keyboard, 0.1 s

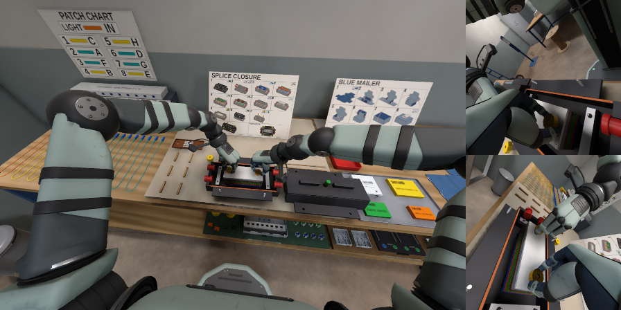R 96 486 340, 0 100 -1, -82 1 58, 9, tips 13 24 104, 13 55 105, 5 36 55, -8 34 50. L -15 487 350, 0 100 0, -82 0 57, 10, tips 12 -23 104, 13 -53 106, 6 -37 55, -8 -34 50. Base. Head 6 49. Camera 583, 0 75 66, 100 0 0

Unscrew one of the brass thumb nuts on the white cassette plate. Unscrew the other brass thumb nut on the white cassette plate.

R> d1 i1 q11 x9 L> q11 x10 ring 0 0 -1
